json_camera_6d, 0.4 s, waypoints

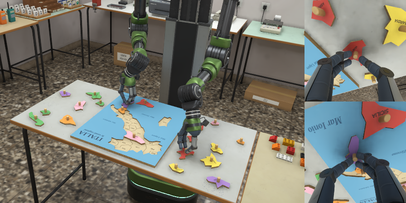R -133 -5 1597, -7 93 36, 81 27 -53, 4, tips 0 -12 146, 12 11 147, -12 6 146. L 140 194 1291, -19 86 48, 44 51 -74, 16, tips 0 17 145, 12 -16 147, -12 -16 147. Base. Camera 828, 6 -87 -49
{"right": {"position": [-0.133, -0.005, 1.597], "rotation": [0.588, -0.255, 0.768, 0.806, 0.266, -0.529], "gripper": 0.004, "thumb": [0.000, -0.012, 0.146], "index": [0.012, 0.011, 0.147], "middle": [-0.012, 0.006, 0.146]}, "left": {"position": [0.140, 0.194, 1.291], "rotation": [0.878, -0.074, 0.473, 0.440, 0.512, -0.737], "gripper": 0.016, "thumb": [0.000, 0.017, 0.145], "index": [0.012, -0.016, 0.147], "middle": [-0.012, -0.016, 0.147]}, "base": [0.000, 0.000, 0.000]}

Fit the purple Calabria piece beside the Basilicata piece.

{"right": {"position": [-0.133, -0.002, 1.599], "rotation": [0.591, -0.255, 0.765, 0.804, 0.267, -0.532], "gripper": 0.000, "thumb": [0.000, -0.011, 0.145], "index": [0.012, 0.007, 0.146], "middle": [-0.012, 0.007, 0.146]}, "left": {"position": [0.139, 0.199, 1.293], "rotation": [0.878, -0.073, 0.473, 0.440, 0.511, -0.738], "gripper": 0.016, "thumb": [0.000, 0.017, 0.146], "index": [0.012, -0.017, 0.147], "middle": [-0.012, -0.015, 0.147]}, "base": [0.000, 0.000, 0.000]}
